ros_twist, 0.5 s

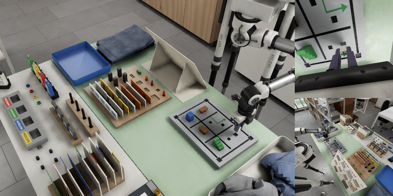R 570 208 81, 0 0 -100, -96 27 0, 17. Base. Camera 1493 403 1138, -54 -45 -71, -64 77 0

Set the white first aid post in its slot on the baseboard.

twist: {linear: {x: 0.001, y: -0.001, z: -0.028}, angular: {x: 0.00, y: 0.00, z: 0.00}}
gripper: {position: 0.000}
cmd_vel: {linear: {x: 0.000, y: 0.000}, angular: {z: 0.000}}
